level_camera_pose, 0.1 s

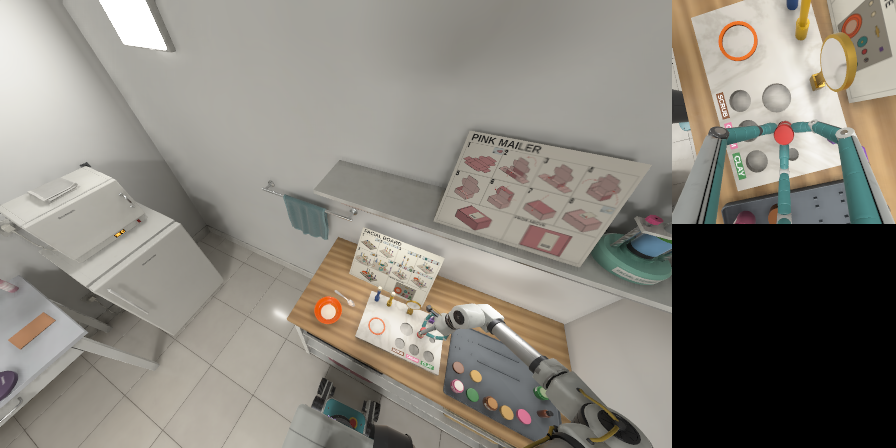R 394 1084 318, -21 97 12, 92 16 35, 24, tips 0 -18 199, 16 9 199, -17 10 199. Base. Camera 1165, 0 74 67, 100 1 0
R598771329479597512592516535024t500500500i500500500m500500500 B500500500

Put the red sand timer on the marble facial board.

R599771329479597512592516535010t500503500i496497499m504497499
